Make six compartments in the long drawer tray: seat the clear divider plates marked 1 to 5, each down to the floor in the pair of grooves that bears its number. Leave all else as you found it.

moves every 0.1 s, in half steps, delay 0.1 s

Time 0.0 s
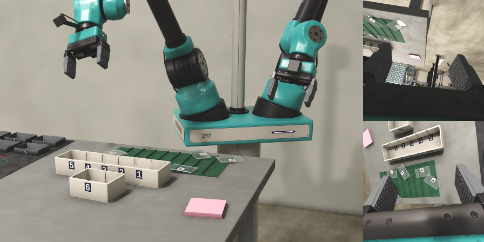C515 R434554609501576436411530534094 L570579619468583455588509453094

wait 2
L498500498500498502500
L497500492502494502500
L494502487504488503500
L492502483505484505500
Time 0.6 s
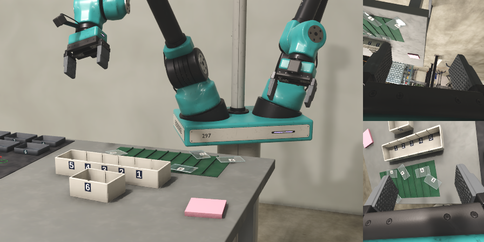C515 R434554609501576436411530534094 L570579618468584455589510455094

L489502479505482507500
L487502475507478509500
L485502472509472511500
L482502468510468513500
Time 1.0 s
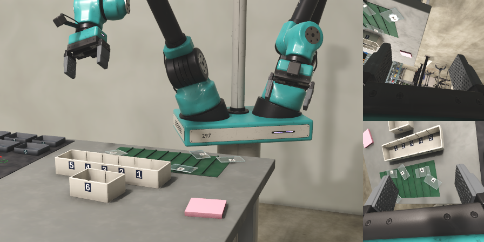C515 R434554609501576436411530534094 L567580613470584455594518470094

L480504464510466513500
L477506462512462515500
L473504461512458517500
L469506459512456519500
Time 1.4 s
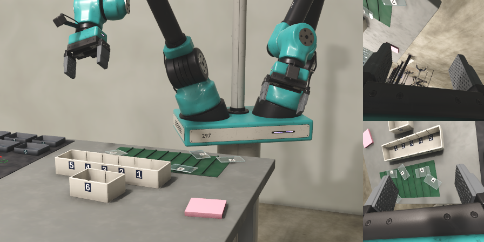C515 R434554609501576436411530534094 L562581606473585454596530499094

L469508459513454521500
L465508458513452521500
L461510458515448522500
L459512461515448522500
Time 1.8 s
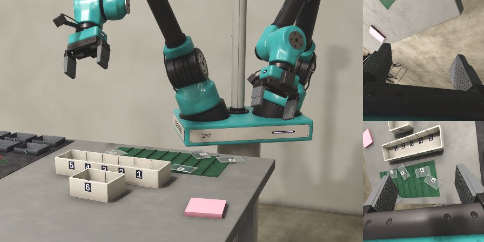C515 R434554609501576436411530534094 L555582597477586454584542535094

L457512463515446524500
L454514465515444524500
L452516465515442524500
L452516469515444524500
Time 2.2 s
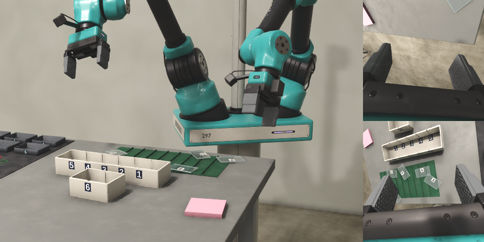C515 R434554609501576436411530534094 L545586589480587455553548570094

L448516472513444527500
L449518476513444527500
L447520478515444524500
L448520482515446524500
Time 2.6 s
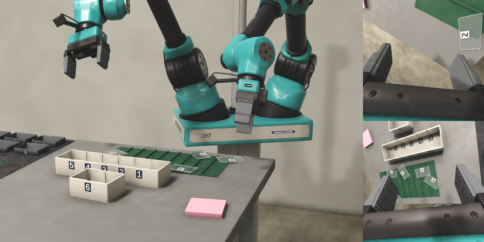C515 R434554609501576436411530534094 L534589584482588457509545589094

L448520486515448524500
L448520488515448522500
L448520490513450521500
L453520492513452521500
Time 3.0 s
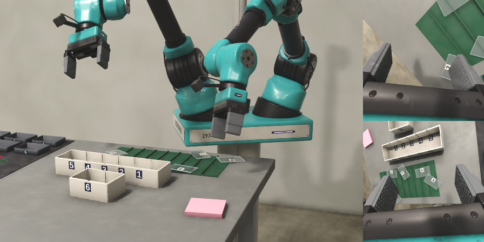C515 R434554609501576436411530534094 L523594581483590460467533588094

L455520495512456519500
L455520497512460519500
L460518499512462517500
L464516500510464515500
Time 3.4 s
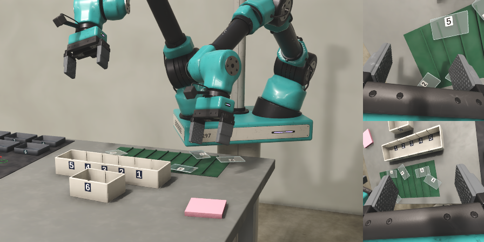C515 R434554609501576436411530534094 L513598580482591463436518575094

L464516502510468513500
L470512502509474511500
L472512501507476509500
L478508503505480509500
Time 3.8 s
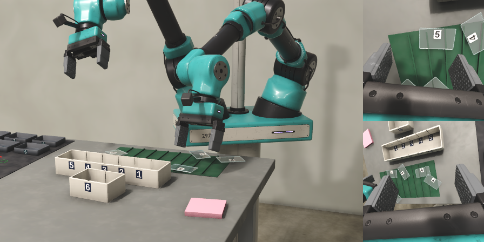C515 R434554609501576436411530534094 L505601580482592466418505557094

L482510502505484507500
L488506501505488505500
L492504501
L496500500500498500500
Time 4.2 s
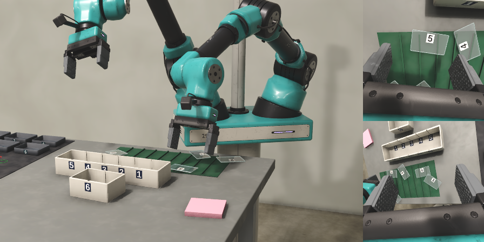C515 R434554609501576436411530534094 L502603581482593467413500549094

L498500500500498500500
hold
hold
L493508495500500500485
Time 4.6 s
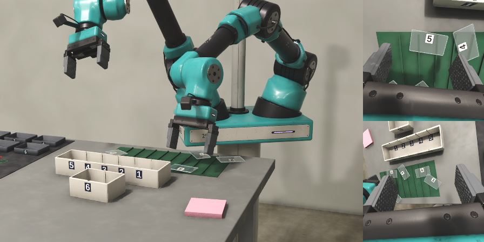C515 R434554609501576436411530534094 L502603581482593467413500548094

L489516489
L482524484
L480524480500500500500
L480530480
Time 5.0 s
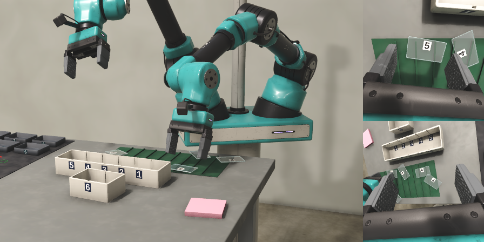C515 R434554609501576436411530534094 L499606578482593467412500548079

L484528484
L491522489
L495514493500500500500
hold
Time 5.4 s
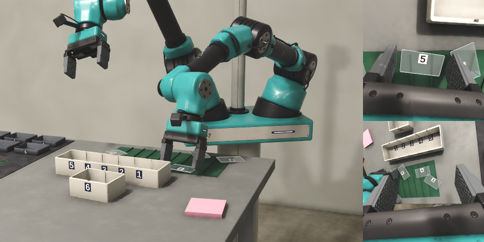C515 R434554609501576436411530534094 L496612575482593468413500548079

L500502498
hold
L500502500500500500485
hold
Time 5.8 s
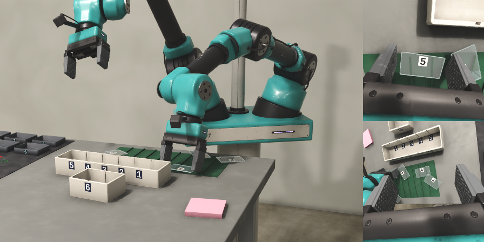C515 R434554609501576436411530534094 L496612575482593468413500548078

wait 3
L500500500500500500494
hold
hold
R514502496502498498460 L500490500
R527506493505498495460 L498480502500502500500
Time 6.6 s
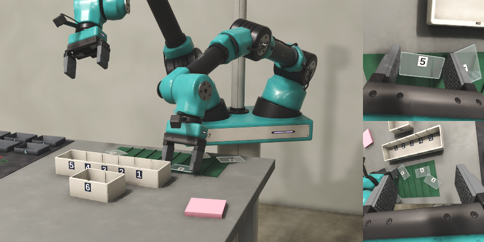C515 R435555609502577436411530534093 L496612575482593468413500548069

R543510489509496493460 L498468504499506506500
R555514485513496488460 L497462508498512514500
R567514484514494486460 L497454512497522527500
R570514482514494486460 L494450519498530534500
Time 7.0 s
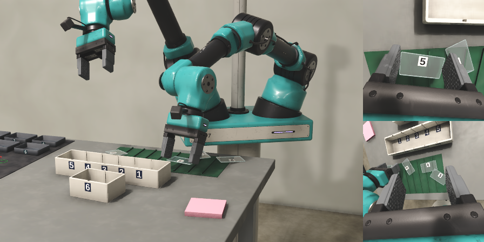C515 R443557607507580441412533534062 L496606576476592468415496552069

R572516481514494486500 L495450523497534541500
R570516482514494486500 L493452527497538545500
R573514483514494486500 L495450529496540549500
R571514484514494486500 L495450529496542551500
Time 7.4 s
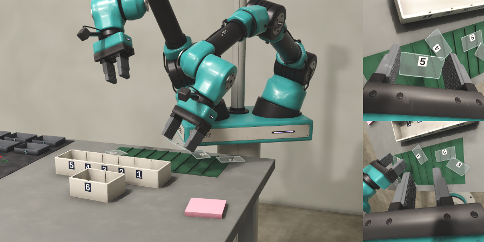C515 R460560602520585451414539534022 L494595582440577478438473574069

R570514482514494486500 L494448531496544551500
R570516482514492486500 L494442533494546555500
R571514484514492486500 L496438533495546557500
R568514482514494486500 L500440532494546555500
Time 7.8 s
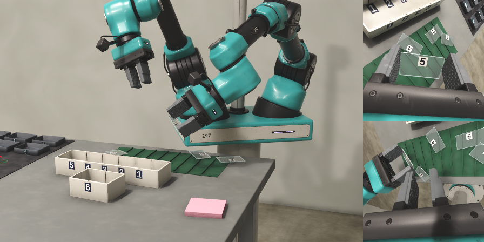C515 R474563599529587461417543534022 L493585588415552496472461588069

R559512485513496488500 L502450530496540549500
R547510488511496491500 L503462524497532539500
R531506492507496493500 L502474516497522527500
R516502496 L501486508500512514500
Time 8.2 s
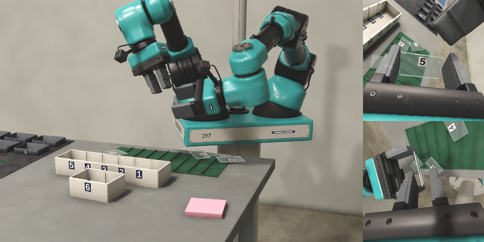C515 R487566596538588470419547535022 L493574594404520521512461591069

R506500499502500498500 L500494504501506506500
L500500502500502502500
hold
R500500500
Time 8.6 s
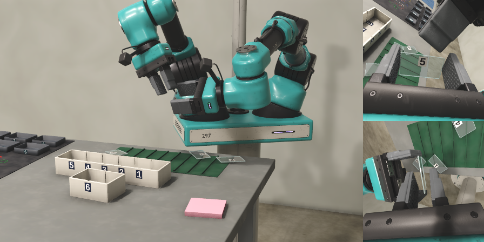C515 R489566595540587472420548536022 L493572595405514527520462590069

L500500500
R504504498
R510510497
R515516494
R515518494500498500500
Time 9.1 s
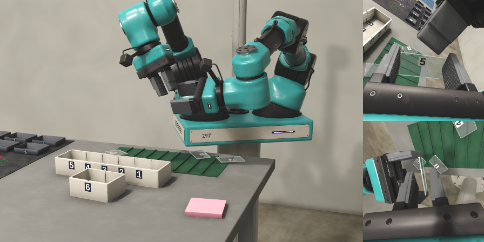C515 R490568594540587472420548536022 L493572595405514526519462590069

R513518494
R510516497
R506512499
R502504500
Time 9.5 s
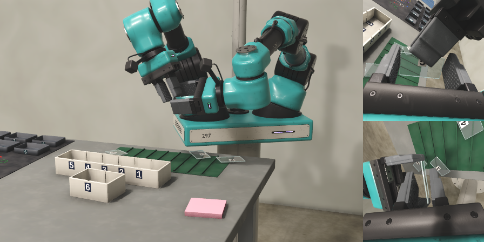C515 R492571593540587473420548535022 L493572595405514526519462590069

hold
R500500500500500500478
R500500500
hold
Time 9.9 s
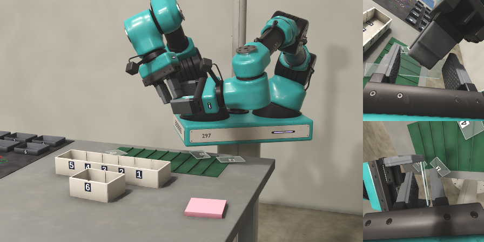C515 R493571593540587473420548535014 L493572595405514526519462590069

hold
hold
hold
L500500500500500500510
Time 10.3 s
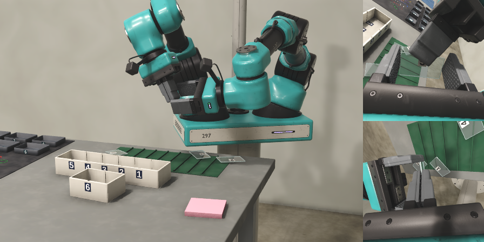C515 R493571593540587473420548535001 L493572595405514526519462590069

hold
hold
hold
R492502497498500502500 L502500500500500500505
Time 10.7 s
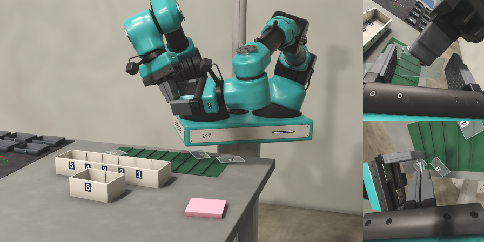C515 R493571593540587473420548535001 L493572595405514526519462590079

R473508491497502506500 L508500499500500498500
R452518484496502515500 L510502499501500494500
R427526477493502523500 L504512502502498484500
R406532469489504527500 L493524509503494473500
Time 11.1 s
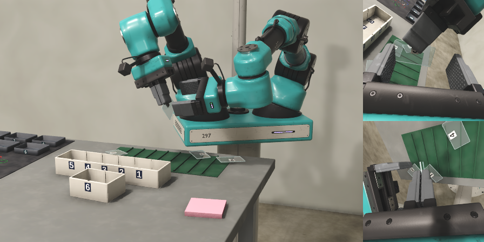C515 R483575590531590469415541534001 L495573595405519526517460590084

R391536465488506532500 L478536519503492461500
R387538463488506536500 L467548526504490453500
R385538463488504536500 L459556529504490447500
R385536463488504536500 L457556531506490447500
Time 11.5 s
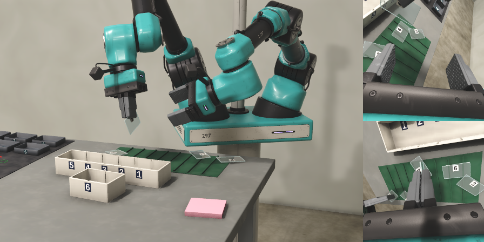C515 R462582584510592462409524535001 L489581599413544521500456590084

R389536465488506534500 L457554529506490447500
R401530467489506529500 L463550527504490451500
R418526473491504525500 L469540524503492459500
R444516483492502519500 L480528517503494471500
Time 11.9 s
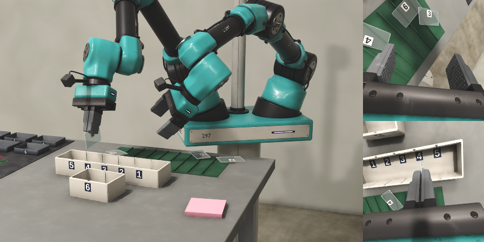C515 R440589577488589456407506537001 L481592606433572518477457587084

R467510490495502511500 L487518510502498484500
R485506494 L493508505501500492500
R494502497498500502500
hold
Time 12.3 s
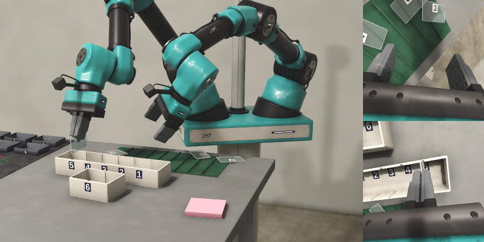C515 R434591575482587454407501538001 L478595608441579518471459586084

hold
hold
hold
R502504500
R504508500498500500500
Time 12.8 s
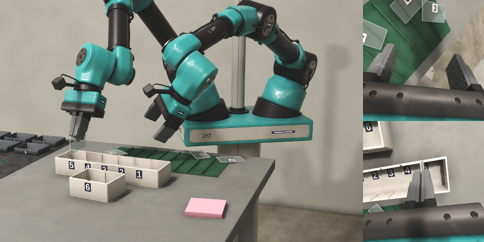C515 R433591575481586453407500537001 L479595608442579518471459587084

R504510500
R502510500 L500502500
R500510498
R500512500
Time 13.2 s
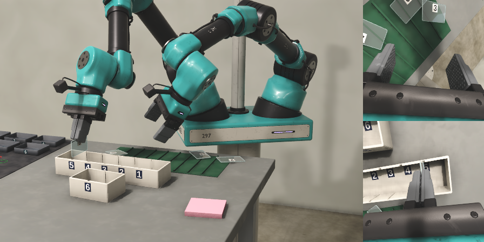C515 R434593574481586453407500537001 L479596608441579518471459587084

R500512500
R500512500
R500512500
R500512500
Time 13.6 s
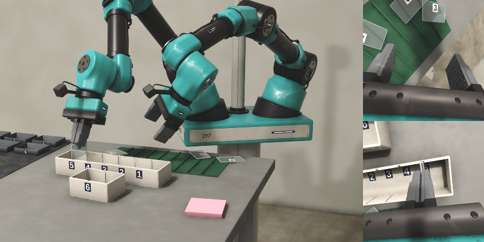C515 R434595574481586453407500537001 L479596608441579518471459587084

R500512500
R500512500
R500512500
R500510500
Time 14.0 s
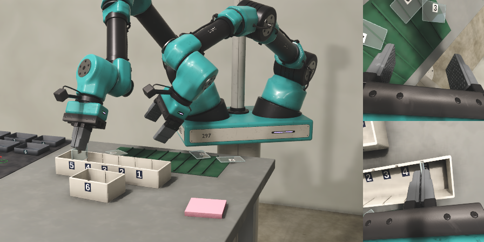C515 R434598574481586453407501537001 L479596608441579518471459586084

R500510500
R500510500
R500512500
R500512500
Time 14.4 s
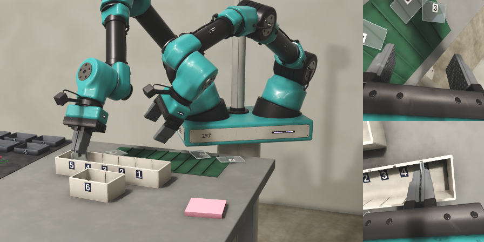C515 R434600574481586453407500537001 L479596608441579518471459587084

R500512498
R500512498
R498512500
R498510500
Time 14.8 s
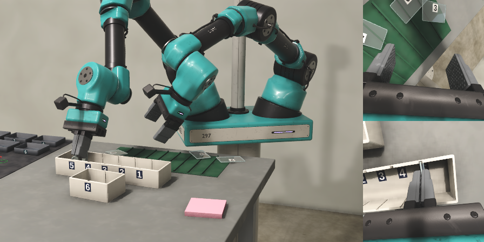C515 R434603574482586453407501537001 L479596608441579518471459586084

R500506500
R500502500
hold
hold
R500502500500500500512
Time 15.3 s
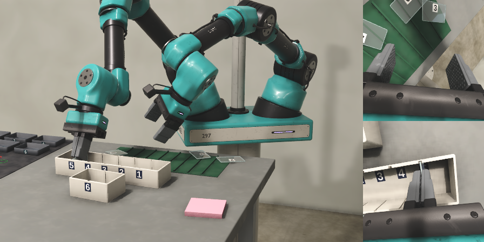C515 R434604574482586453407501537001 L479596608441579518471459587084

hold
hold
hold
R500492500498500500509
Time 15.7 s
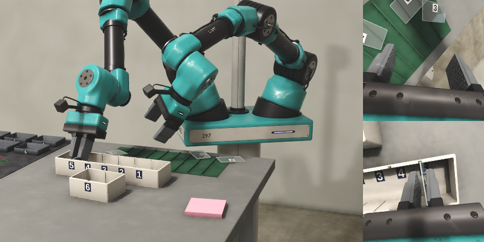C515 R434604574482586453407501537013 L479596608441579518471459587084

R500482500
R502470502500500498500
R506462503502500496500
R511458507503502492500
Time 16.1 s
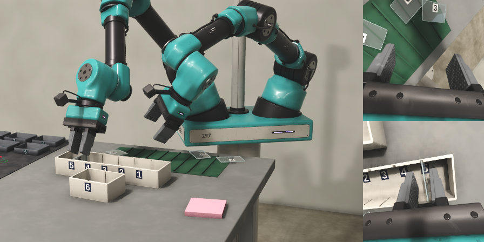C515 R434599575482586452407502537022 L479596608441579518471459586084

R520456512502504486500
R528458519503504477500
R535460522503504473500
R539458524504504469500
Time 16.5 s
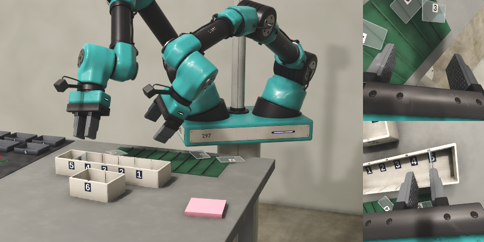C515 R439590578492588454409513540022 L479596608441579518471459586084

R544456529504506465500
R548452531506506463500
R550450530505506461500 L498500500
R550448528505506461500 L496502500498498498500
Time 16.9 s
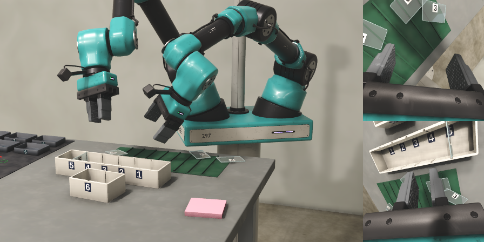C515 R450579585516588456419537545022 L479596608441579518471459586084

R537458522504504469500 L483506506491496493500
R526472517503502477500 L465514512482494486500
R511486509 L442522517471490475500
L430530520464486468500
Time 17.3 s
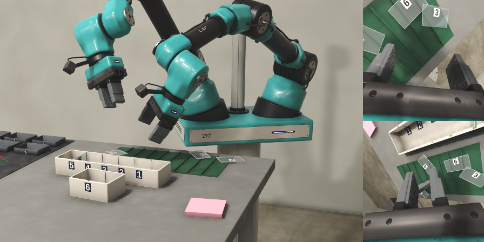C515 R456573588529585457427549547022 L473598609447585508465470589084

L424530523462486468500
L428526523464486472500
L444518519471490479500
L465512510480494486500
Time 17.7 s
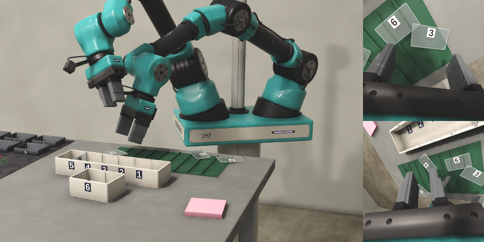C515 R456572588530585457427549547022 L457604614468592478453504588084

L482506504491496493500
hold
L500500500
hold
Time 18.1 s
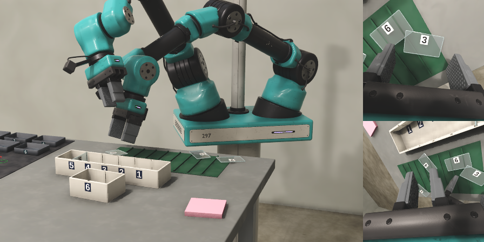C515 R456573588530585457427549547022 L455605615472592474451509587084

hold
hold
L491506495
L485512490498500500500
L478518486
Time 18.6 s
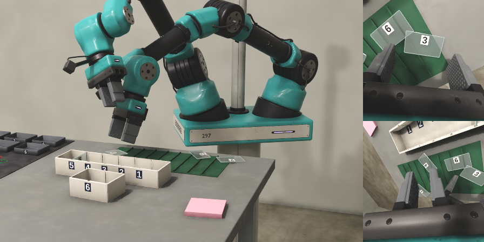C515 R456573588530585457427549547022 L455605614472592474451509587084

L476520485
L478524486
L485520490
L491516493
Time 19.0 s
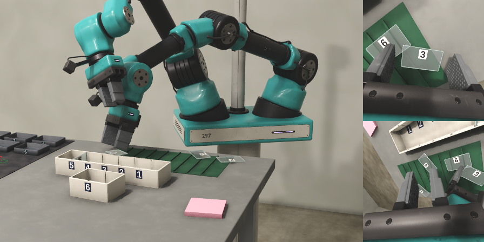C515 R456573588530585457427549547022 L449610611472592474451510587084

L495510495
hold
hold
hold
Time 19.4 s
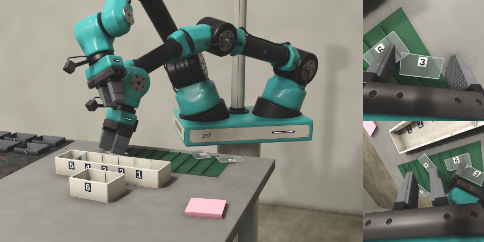C515 R456573588530585457427549547022 L449612611472592473451510587084

L500500500500500500480
hold
hold
hold
